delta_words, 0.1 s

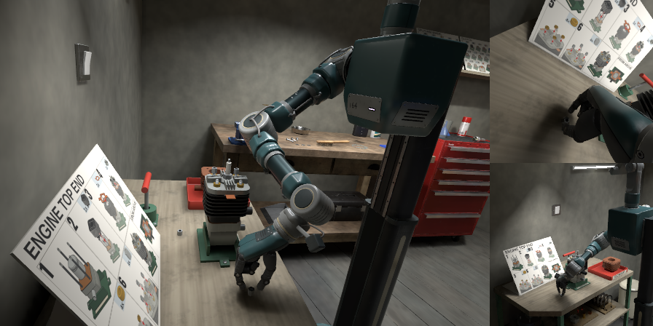R 68 436 500, 1 100 -1, -100 1 -5, 12, tips 15 28 125, 15 66 125, 6 43 74, -10 40 66, -22 39 59. Base. Camera 1265, 4 30 95, 99 -12 0

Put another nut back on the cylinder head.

R down 11 tipaway 0 open 1t500500500i500499500m500500500r500500500l500500500 B500500500
